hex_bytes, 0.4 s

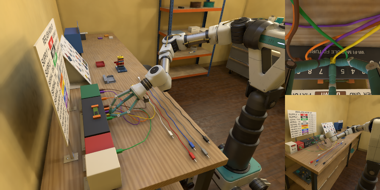R -150 512 664, -78 54 -33, 9 -42 -90, 4, tips 0 -11 199, 8 8 199, -3 2 197. Base. Camera 567, 0 53 85, 100 0 0

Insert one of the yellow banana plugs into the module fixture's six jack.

83B7EB79E8707E984BE5D8007C780A84181E80F7D182280D800800800
